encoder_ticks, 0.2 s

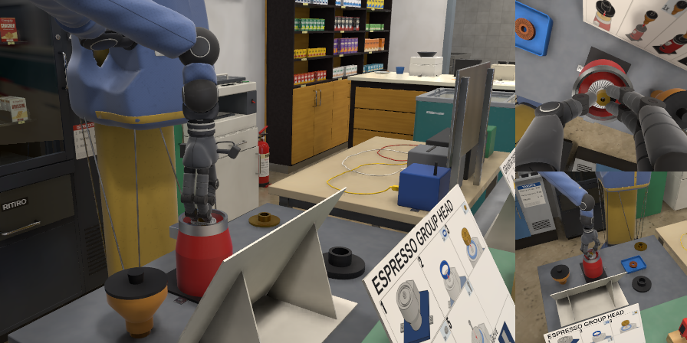R joints 115 47 -133 108 -62 9 -154, 726 -365 189, -1 0 -100, 50 -87 0, 14, tips 0 -18 177, 15 17 178, -15 19 178. Torso joints 734. Base. Camera 1568 -1038 588, -68 68 -28, 71 71 0
3353,2583,531,3272,1344,2146,301,14,0,-18,177,15,17,178,-15,19,178,734,0,0,2048

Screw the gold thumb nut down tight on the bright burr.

3338,2592,555,3269,1328,2141,464,0,0,20,153,15,-17,161,-15,-16,162,734,0,0,2048
